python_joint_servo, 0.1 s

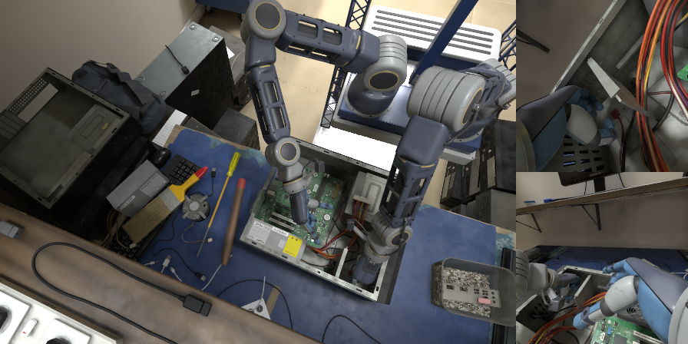R joints 79 67 74 122 -6 7 -8, 671 -161 185, 5 82 -57, 100 -6 0, 60, tips 12 -10 103, 13 88 104, 5 37 62, -8 34 55. L joints -39 50 -28 109 -30 -12 57, 736 -22 36, -1 0 -100, -100 2 1, 12, tips 15 -22 90, 15 -57 91, 5 -37 62, -8 -34 55. Torso joints 500. Camera 853 -217 959, -31 -19 -93, -36 93 -7
right.servo_j([1.385, 1.166, 1.287, 2.125, -0.097, 0.127, -0.137])
right.gripper.move(0.060)
right.move_thumb(0.012, -0.010, 0.103)
right.move_index(0.013, 0.088, 0.104)
right.move_middle(0.005, 0.037, 0.062)
right.move_ring(-0.008, 0.034, 0.055)
left.servo_j([-0.686, 0.881, -0.484, 1.902, -0.517, -0.210, 0.993])
left.gripper.move(0.012)
left.move_thumb(0.015, -0.022, 0.090)
left.move_index(0.015, -0.057, 0.091)
left.move_middle(0.005, -0.037, 0.062)
left.move_ring(-0.008, -0.034, 0.055)
torso.move(0.500)

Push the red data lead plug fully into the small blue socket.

right.move_thumb(0.012, -0.010, 0.104)
right.move_index(0.013, 0.089, 0.104)
right.move_middle(0.005, 0.037, 0.063)
right.move_ring(-0.008, 0.034, 0.056)
left.servo_j([-0.673, 0.928, -0.478, 1.861, -0.502, -0.211, 0.998])
